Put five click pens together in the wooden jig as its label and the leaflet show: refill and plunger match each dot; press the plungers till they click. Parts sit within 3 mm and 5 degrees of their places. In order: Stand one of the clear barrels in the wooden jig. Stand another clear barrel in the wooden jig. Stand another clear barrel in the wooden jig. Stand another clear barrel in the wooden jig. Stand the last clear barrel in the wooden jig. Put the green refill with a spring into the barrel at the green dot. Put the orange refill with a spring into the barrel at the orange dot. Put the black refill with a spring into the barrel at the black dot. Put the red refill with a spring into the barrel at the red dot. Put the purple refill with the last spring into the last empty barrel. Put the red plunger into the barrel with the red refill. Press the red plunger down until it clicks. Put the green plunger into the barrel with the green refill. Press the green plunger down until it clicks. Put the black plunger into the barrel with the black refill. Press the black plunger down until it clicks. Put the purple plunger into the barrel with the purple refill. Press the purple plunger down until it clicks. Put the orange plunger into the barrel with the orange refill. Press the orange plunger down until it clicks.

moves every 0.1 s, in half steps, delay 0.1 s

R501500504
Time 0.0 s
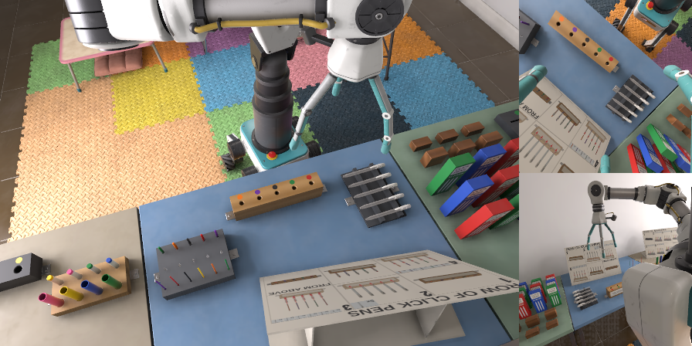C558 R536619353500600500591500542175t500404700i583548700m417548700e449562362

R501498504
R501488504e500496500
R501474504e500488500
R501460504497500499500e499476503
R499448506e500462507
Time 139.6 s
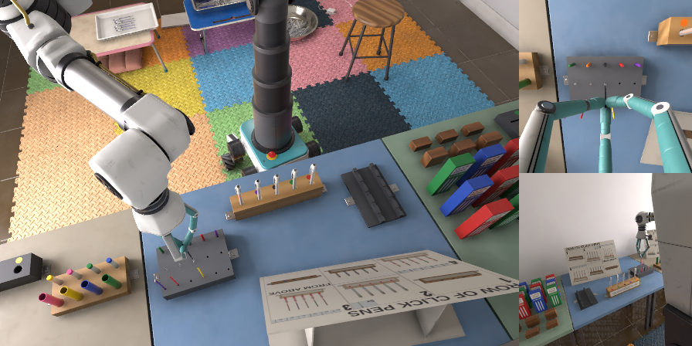C558 R456659310500600500597500477000t500494699i506503700m494503700e403577385

hold
R502500503
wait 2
R499506503
R499508503
R499510503
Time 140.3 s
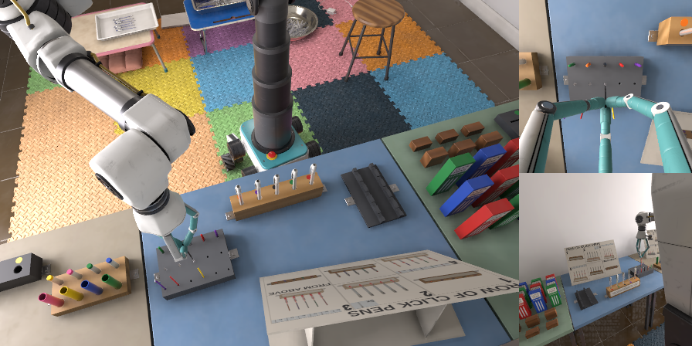C558 R456659310500600500597500477000t500494699i506503700m494503700e403577385

hold
R502502503i497499499m502498498
hold
hold
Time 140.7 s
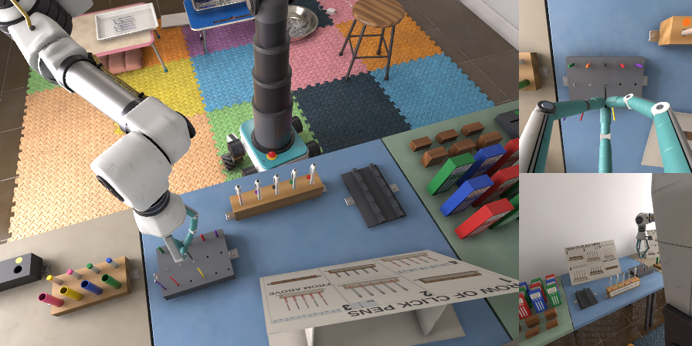C558 R456660310500600500597500477000t500494699i506504699m494503699e403577385

hold
R501502504
R499504506
R499506506
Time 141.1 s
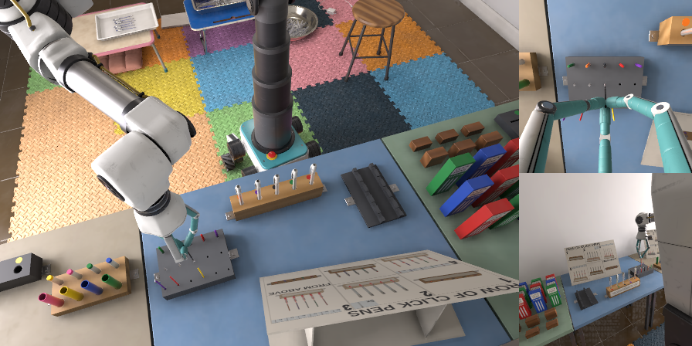C558 R456660311500600500597500477000t500494699i506504699m494503699e403577386

R499508503
hold
hold
hold
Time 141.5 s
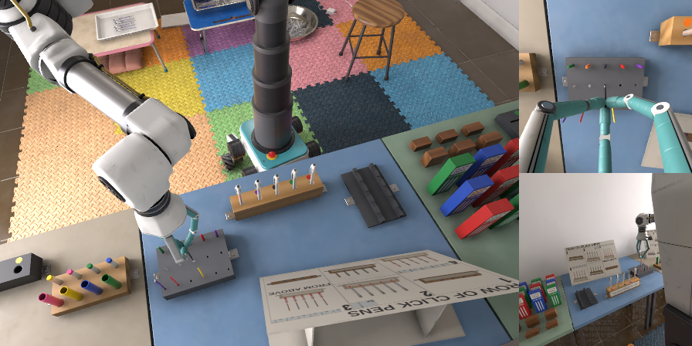C558 R456661311500600500597500477000t500494699i506504699m494503699e403577386

hold
R501504504
R499510506
R499514506
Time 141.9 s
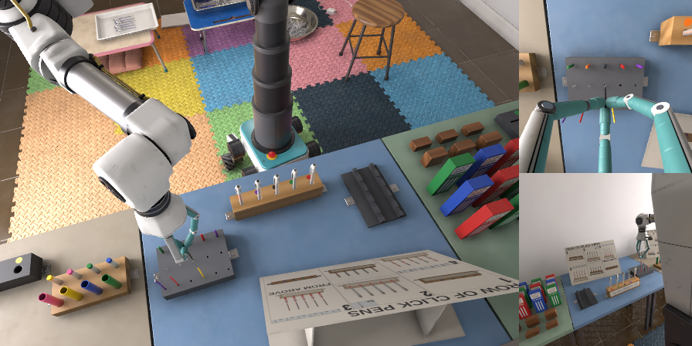C558 R456662311500600500597500477000t500494699i506504699m494503699e403578386

R499518503m503499500
R501518502
R501518502
R502514503
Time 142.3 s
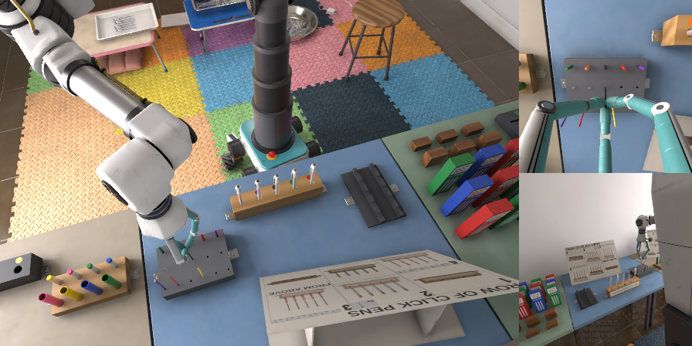C558 R456665311500600500597500477000t500494699i506504699m494503700e403579386

R502512503
hold
hold
R499502503
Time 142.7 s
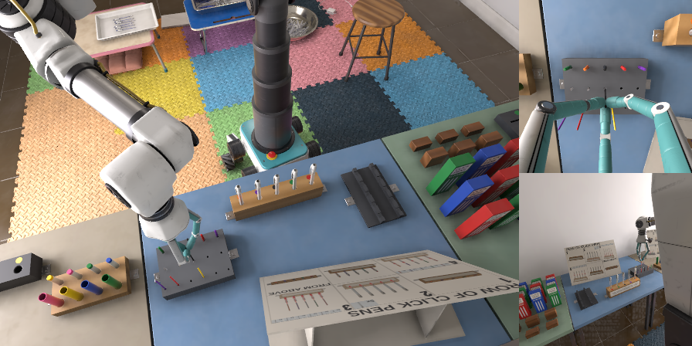C558 R456666311500600500597500477000t500494699i506504699m494503700e403579386

hold
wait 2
R501480502
R501458502
R501432502
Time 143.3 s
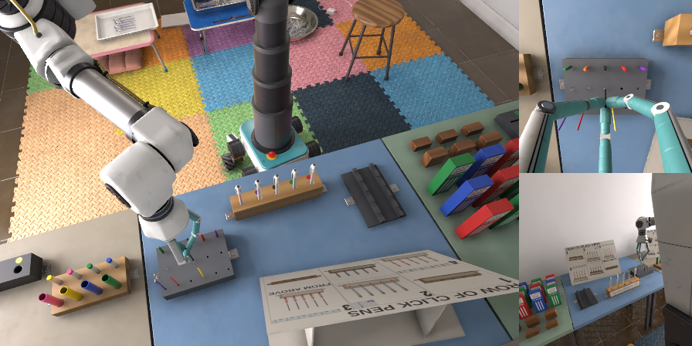C558 R456665311500600500597500477000t500494699i506504699m494503700e403578386

R502414503
R505396507
R512384511e491456494
R534390528
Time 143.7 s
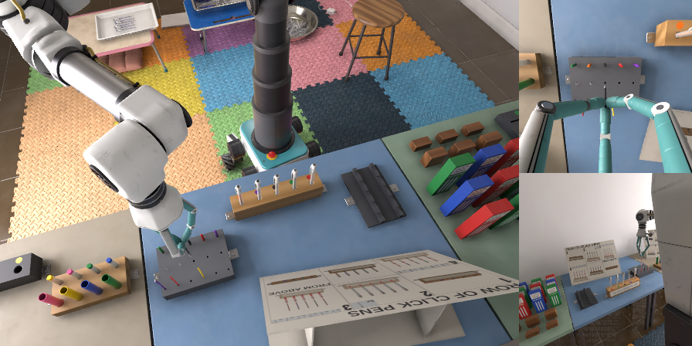C558 R456650311500600499597500477000t500494699i506504699m494503700e401573386

R558406545i498498499m503499499
R579434565
R593456575
R601472579
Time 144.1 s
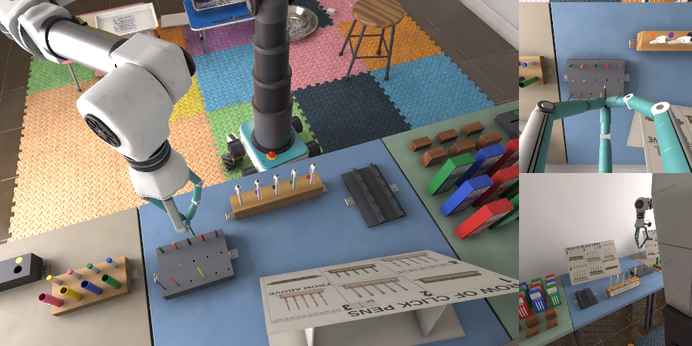C558 R465635319500600499597500477000t500494699i506503699m494503700e401570385

R604478581
R604480581
R603480582
R599482580
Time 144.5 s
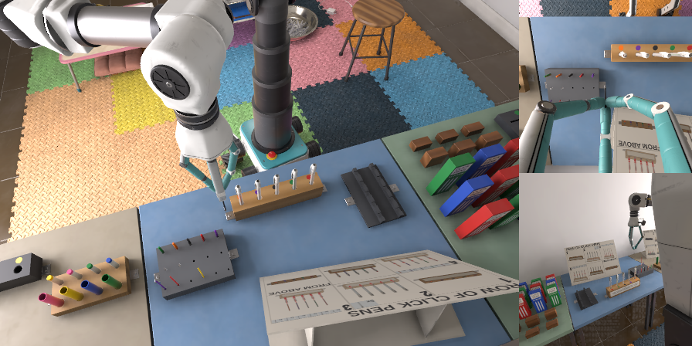C558 R481632330500600499597500477000t500494699i506503699m494503700e405572382

R597486577502500499500e544506469
R587492569
R576500561
R567508556
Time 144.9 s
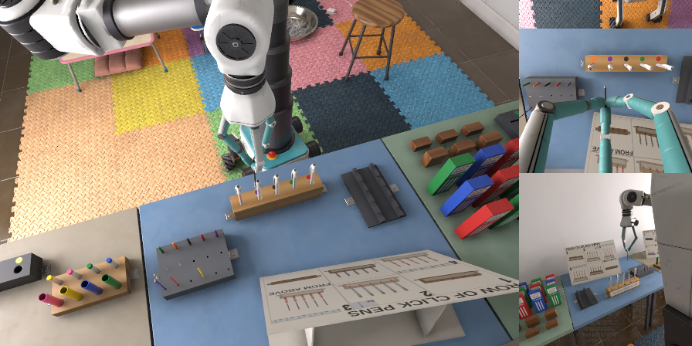C558 R497629342500600499597500477000t500494699i506503699m494503700e413574377

R558514550
R541512535502500499500
hold
R507502507
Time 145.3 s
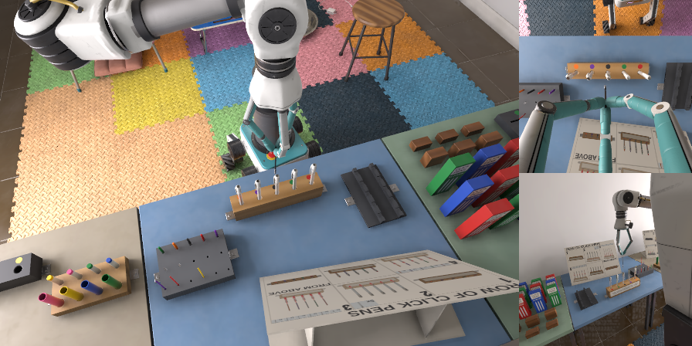C558 R507630351500600500597500477000t500494699i506503699m494503700e420578373

hold
hold
R498514508
R496526515
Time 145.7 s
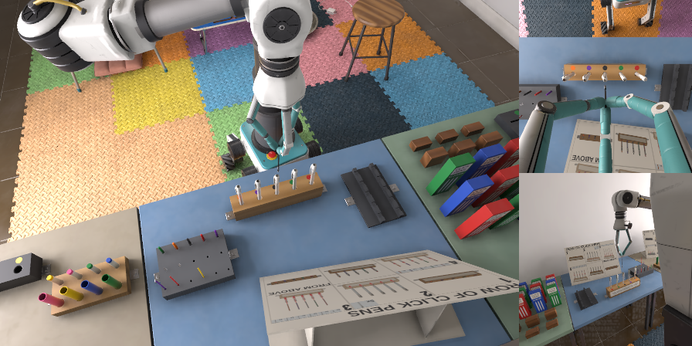C558 R508630351501600500597499477000t500494699i506503699m494503700e420578373

R496532515
R497528509
R501526504
R502524503
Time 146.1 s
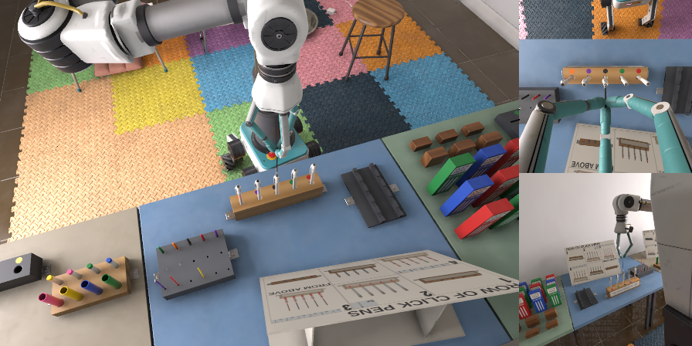C558 R507636353501600500597500477000t500494699i506503699m494503700e419580375

R502524503
R502522503
R501516502
hold
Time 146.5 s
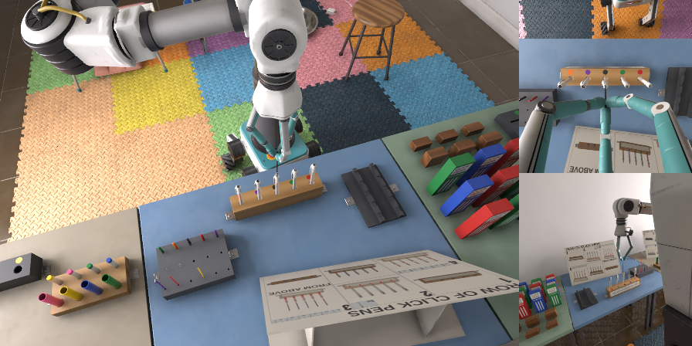C558 R507639353501600500597500477000t500494699i506503699m494503700e419581375

Ri497500499m503498498
hold
hold
hold
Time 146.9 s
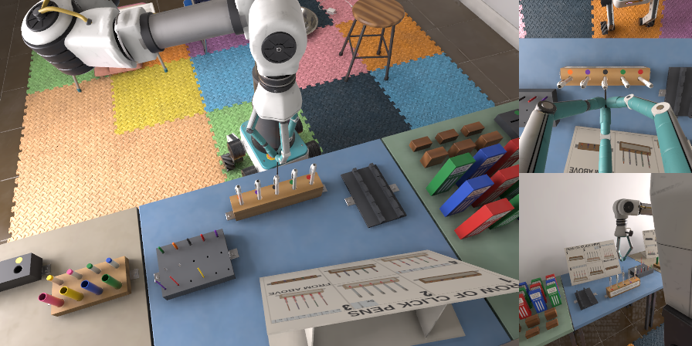C558 R507639353501600500597499477000t500494699i505504699m494503699e419581375

hold
R501524504498500501500i498498499
R501548504
R500568507497500499500
R501570504497500499500
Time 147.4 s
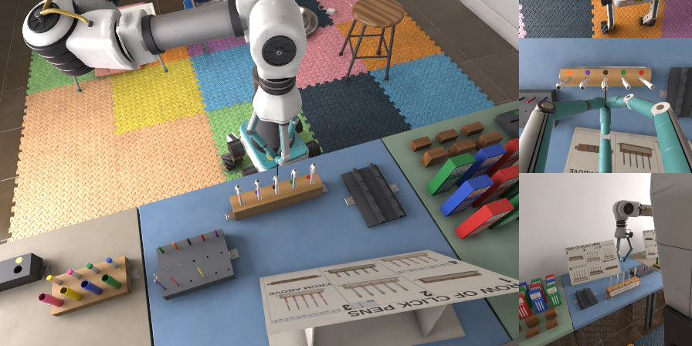C558 R507644353500600500597500477000t500494699i506504699m494503699e419584376

R501568504
R501562504496500501500
R501554504
R501544504m502499500
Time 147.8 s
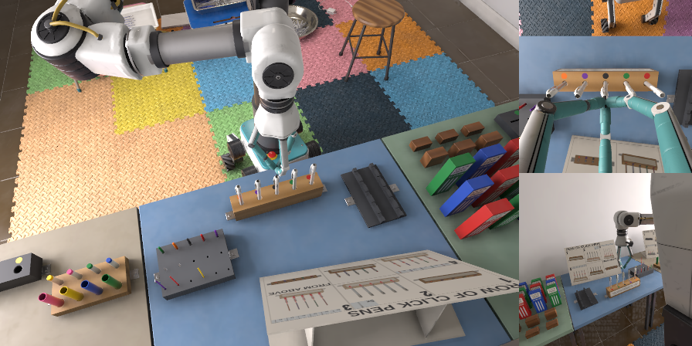C558 R507655353500600499597499477000t500494699i506504699m494503699e418588378

R501530504500500500500t500501500i499500500m501500500
Rt500499500i501500500m499500500
R501506502t500498500i501501500m499500500
Rt500498500i502501500m498501500
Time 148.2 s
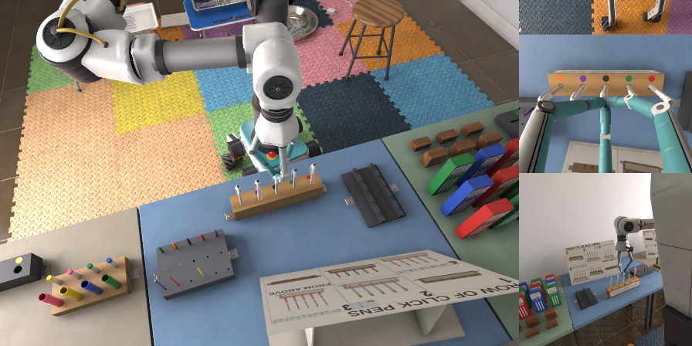C558 R507660354500600498597499477002t500493700i507504700m493504699e418590379

Rt500497500i503501500m498502500
Rt500495500i505502500m496503500
Ri504502500
Rt500497500m497501500
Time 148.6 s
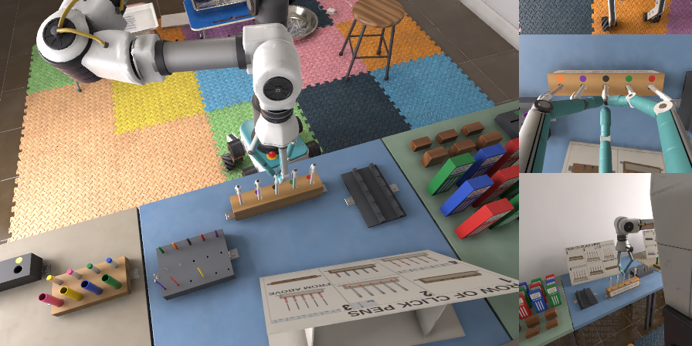C558 R507660353500600498597499477011t500488700i511506700m490506699e418590379

hold
hold
hold
hold
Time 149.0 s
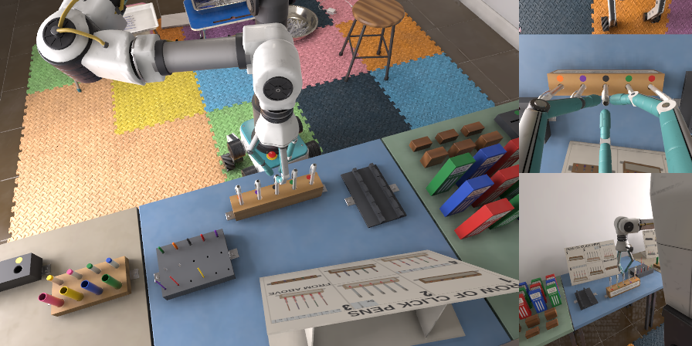C558 R507660353500600498597499477015t500486700i512507700m488506699e418590379

hold
R497478499
R489458491
R463456467e467452501
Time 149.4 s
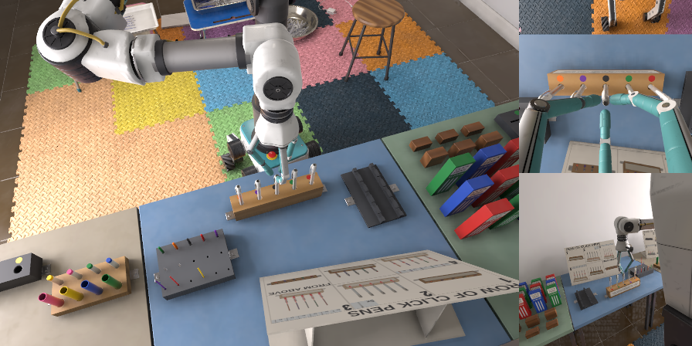C558 R507658353500600498597499477015t500486700i512507700m488506699e418588379

R437474444
R416492424
R407500414
R403502412
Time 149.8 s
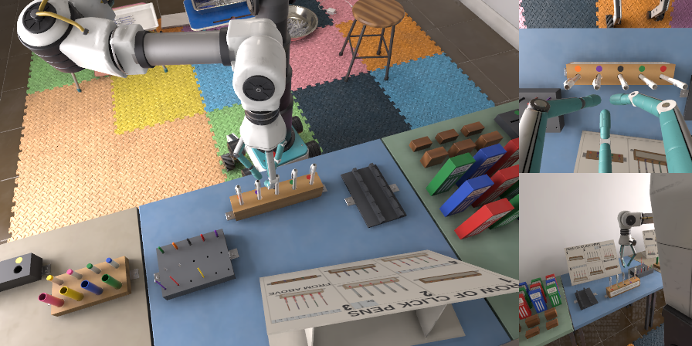C558 R496653344500600499597499476015t500486700i512507700m488506699e411582381

R402502410501500502500
R403502412
R403502412
R402502410500500500500
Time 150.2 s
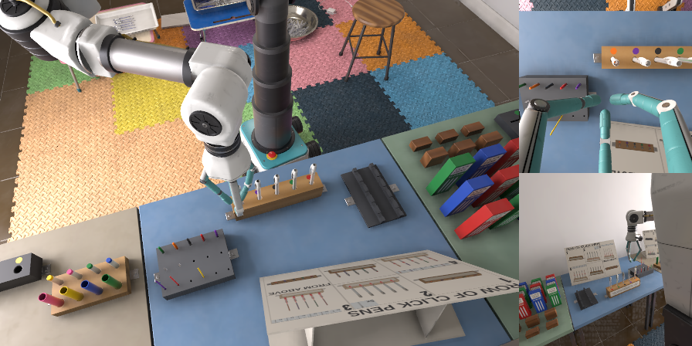C558 R480654328500600500597500477015t500486700i512507700m488506699e405578383

R403502412
R407506414
R411510420
R421520431
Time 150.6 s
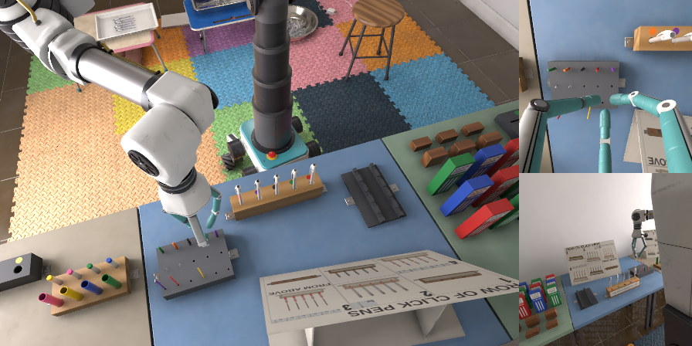C558 R463654313500600500597500477015t500486700i512507700m488506699e405576384

R428526438
R437532444
R447532451e517500486
R466524468
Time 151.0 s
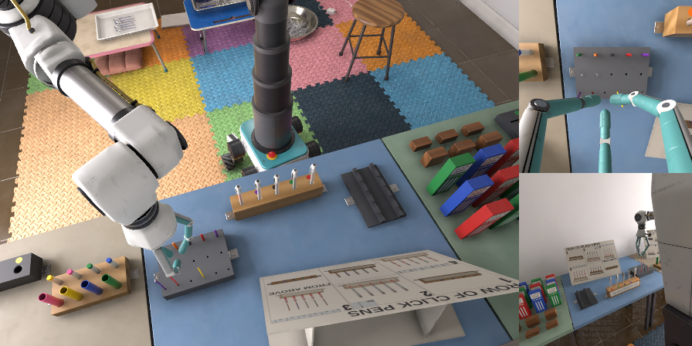C558 R451659302501600500597500477015t500486700i512507700m488506699e407578382

hold
hold
R499500503
hold
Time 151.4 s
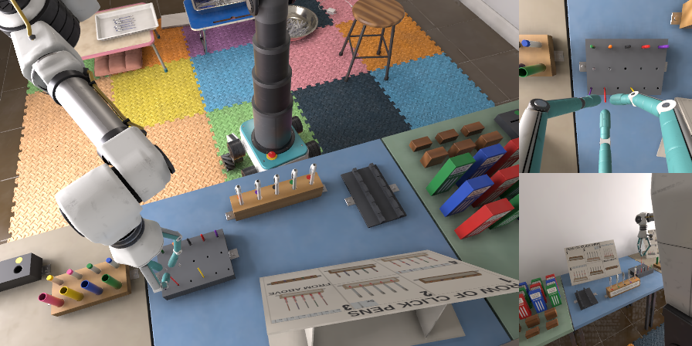C558 R448661299500600500597500477015t500486700i512507700m488506699e408577382

hold
R502514496
R504528492
R504538492
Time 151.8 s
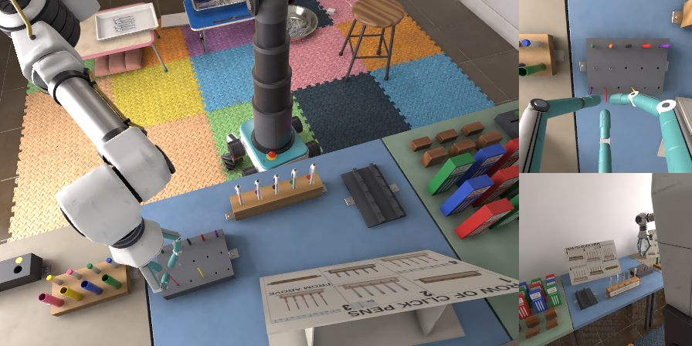C558 R448662298500600500597500477015t500486700i512507700m488506699e408577382

R504536495
R502532499
R501528502500500500500
R501520502
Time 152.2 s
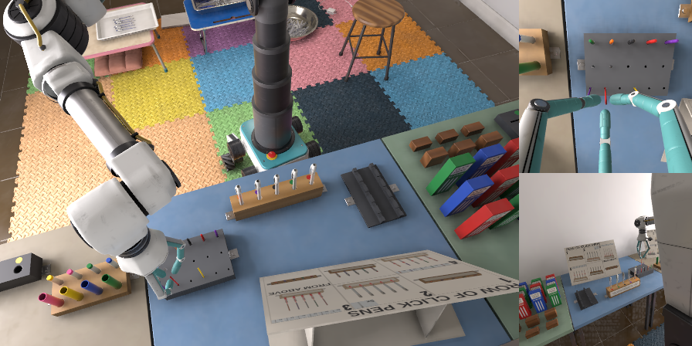C558 R448668297500600500597500477015t500486700i512507700m488506699e411581380

hold
R499504503
Rt500503500i497498500m503499500
Rt500505500i495497500m504498500
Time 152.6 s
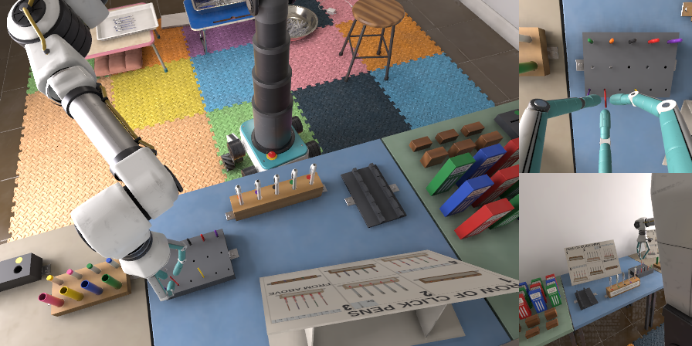C558 R448670297500600500597500477014t500487700i511506700m489506699e411581380

Rt500505500m504498500
Rt500505500i495497500m504498500
Rt500505500i495497500m504498500
Rt500505500i495498500m504498500
